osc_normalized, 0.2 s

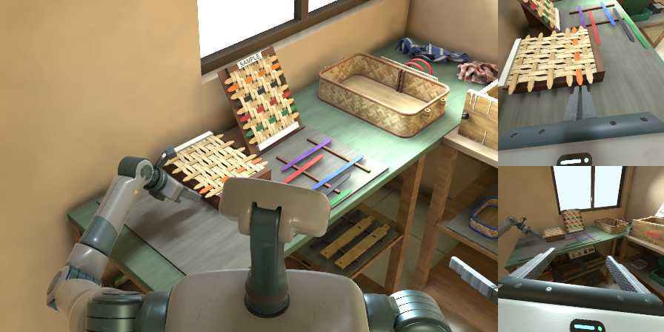R 341 -451 1108, 89 37 -25, 33 -92 -20, 128. L 792 200 904, 49 -49 -72, -71 -70 0, 6. Base. Camera -573 9 2030, 80 2 -60, 2 -100 -1

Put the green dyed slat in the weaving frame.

[0.000, 0.000, 0.000, 0.000, 0.000, 0.000, -1.00, -0.071, -0.029, 0.094, 0.000, 0.000, 0.000, 0.77, 0.000, 0.000, 0.000]
